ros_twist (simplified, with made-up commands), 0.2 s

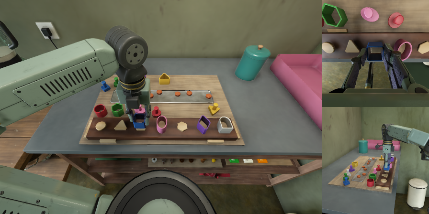R 518 74 908, 0 1 -100, -1 -100 -1, 40. Base. Head 0 50. Camera 233 0 1298, 65 0 -76, 0 -100 0

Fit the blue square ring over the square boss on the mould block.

twist: {linear: {x: -0.006, y: -0.003, z: -0.011}, angular: {x: 0.00, y: 0.00, z: 0.00}}
gripper: {position: 0.037}
cmd_vel: {linear: {x: 0.000, y: 0.000}, angular: {z: 0.00}}
head: {pan: 0.00, tilt: 0.00}
